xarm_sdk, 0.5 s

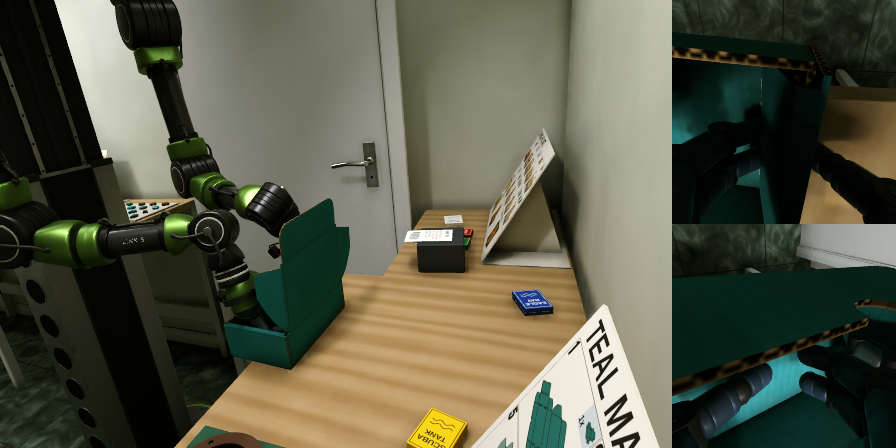R 472 -4 826, 28 54 -80, -12 84 52, 18, tips 0 -17 144, 12 18 147, -12 18 146. L 482 100 823, 15 -9 -98, 7 99 -8, 23, tips 0 19 144, 12 -22 146, -12 -21 146. Base. Camera 894 -592 1247, -41 86 -31, 91 39 -13
right.set_servo_cartesian([471.8, -4.4, 826.3, 146.6, 17.6, 177.1])
right.set_gripper_position(123)
right.move_thumb(0.0, -17.2, 144.2)
right.move_index(11.5, 18.3, 146.7)
right.move_middle(-11.5, 18.0, 146.2)
left.set_servo_cartesian([482.5, 100.3, 823.0, -175.1, 9.1, 176.8])
left.set_gripper_position(158)
left.move_thumb(0.0, 18.9, 143.7)
left.move_index(11.5, -22.3, 145.7)
left.move_middle(-11.5, -21.0, 145.7)
base.move(0.0, 0.0, 0.0)

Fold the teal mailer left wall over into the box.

right.set_servo_cartesian([470.4, -7.7, 814.4, 147.0, 16.9, 177.2])
right.set_gripper_position(355)
right.move_thumb(0.0, -51.1, 148.2)
right.move_index(11.5, 18.2, 146.2)
right.move_middle(-11.5, 18.3, 146.3)
left.set_servo_cartesian([483.7, 103.7, 821.7, -175.9, 8.9, 176.7])
left.set_gripper_position(45)
left.move_thumb(0.0, 8.2, 139.6)
left.move_index(11.5, -10.6, 142.7)
left.move_middle(-11.5, -8.3, 141.9)
base.move(0.1, 0.0, 0.0)
